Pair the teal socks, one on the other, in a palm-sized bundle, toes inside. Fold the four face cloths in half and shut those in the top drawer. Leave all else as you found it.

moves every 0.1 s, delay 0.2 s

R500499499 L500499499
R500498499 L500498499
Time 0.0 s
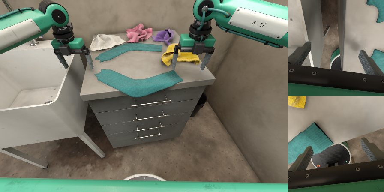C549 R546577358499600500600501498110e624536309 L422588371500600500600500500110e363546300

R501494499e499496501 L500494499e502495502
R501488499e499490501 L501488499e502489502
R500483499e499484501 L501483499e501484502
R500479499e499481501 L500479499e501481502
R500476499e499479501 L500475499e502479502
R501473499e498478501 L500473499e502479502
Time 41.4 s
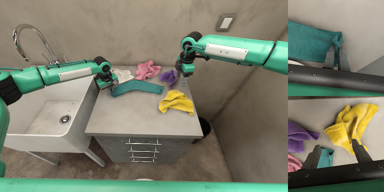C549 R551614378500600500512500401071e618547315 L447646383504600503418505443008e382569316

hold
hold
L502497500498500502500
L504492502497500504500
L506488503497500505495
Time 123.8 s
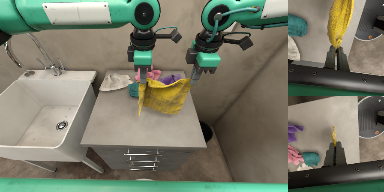C549 R543575332500600500498500400003e620495286 L499574333500600501498501400006e406521322

R505499498 L494499499
R505499499 L494499499
R503499499
hold
hold
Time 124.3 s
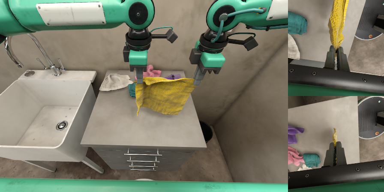C549 R546575332500600500498500400003e623497285 L496574333500600501498501400006e403522321

hold
hold
R499499499
hold
R499499499
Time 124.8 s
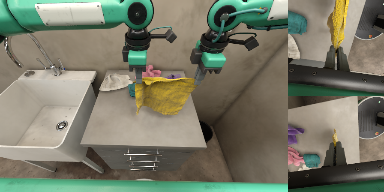C549 R547575332500600500498500400003e623497285 L495574333500600501498501400006e403522321

hold
R499499499
hold
hold
hold
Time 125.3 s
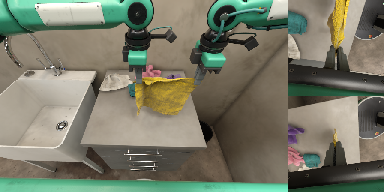C549 R547575332500600500498500400003e623497285 L495574333500600501498501400006e403522321

hold
hold
hold
hold
hold
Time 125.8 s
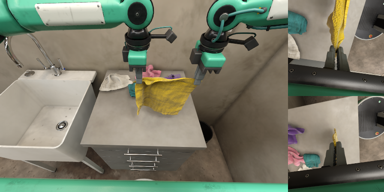C549 R546575332500600500498500400003e623497285 L495574333500600501498501400006e403522321

hold
hold
R503502481494500500500 L502503482494501500500
R506505463489500500500 L505506464488501500500e504506504
R508507456486500501500e517517498 L506507456486500500500e506507505
R508506455485500501500e518521500 L506506455486500501500e507509506
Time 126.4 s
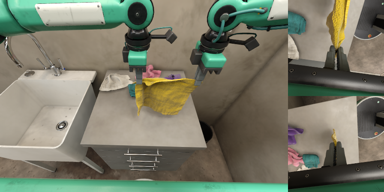C549 R547575329500600497498497400003e624497284 L496575330500600497498497400006e404523322

R508507456485500500500 L507507456485500501500e508511507
R508508458486500500500 L506508459486500500500
R506512466489500500500 L505511466489500500500
R504516475493500500500 L504516475493500500500
R504517479495500500500 L504518479495500500500
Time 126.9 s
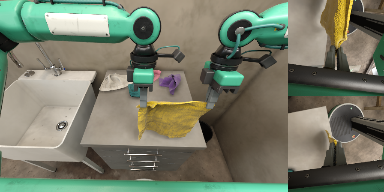C549 R551579309499597474498474403003e632505282 L499579309499597474498474403006e407527325

R504518480495500500500e510517503 L504518480495500500500
R505518479495500500500e510522505 L504518480495500500500
R505519481496499500500e508520505 L504520482495500500500
R502523489497500500500 L502524490
R500527498e501519513 L500527498e501515503
